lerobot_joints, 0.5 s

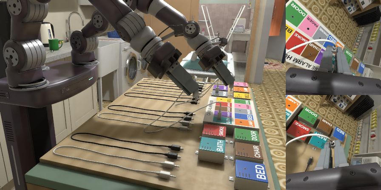R joints 5 15 24 92 50 -4 83, 626 -246 202, 76 -11 -64, 39 -71 59, 12. L joints -11 53 -5 72 24 16 -158, 720 33 155, 66 -25 -71, 30 -78 55, 12. Torso joints 684. Base. Camera 701 -860 390, -30 90 -32, 95 32 0
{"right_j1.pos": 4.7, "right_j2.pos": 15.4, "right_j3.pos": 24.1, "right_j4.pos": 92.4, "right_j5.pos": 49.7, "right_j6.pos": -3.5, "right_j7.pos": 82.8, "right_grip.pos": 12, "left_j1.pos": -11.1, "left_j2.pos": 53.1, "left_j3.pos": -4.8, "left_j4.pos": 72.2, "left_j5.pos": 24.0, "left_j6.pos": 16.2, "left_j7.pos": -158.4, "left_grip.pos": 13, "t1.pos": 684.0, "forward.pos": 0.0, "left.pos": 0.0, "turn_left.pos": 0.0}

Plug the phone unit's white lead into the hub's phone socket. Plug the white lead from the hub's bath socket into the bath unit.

{"right_j1.pos": 8.1, "right_j2.pos": 23.3, "right_j3.pos": 45.5, "right_j4.pos": 61.9, "right_j5.pos": 64.5, "right_j6.pos": 10.8, "right_j7.pos": 100.4, "right_grip.pos": 0, "left_j1.pos": -14.9, "left_j2.pos": 66.4, "left_j3.pos": -6.2, "left_j4.pos": 56.8, "left_j5.pos": -23.9, "left_j6.pos": 20.9, "left_j7.pos": -143.3, "left_grip.pos": 0, "t1.pos": 684.0, "forward.pos": 0.0, "left.pos": 0.0, "turn_left.pos": 0.0}
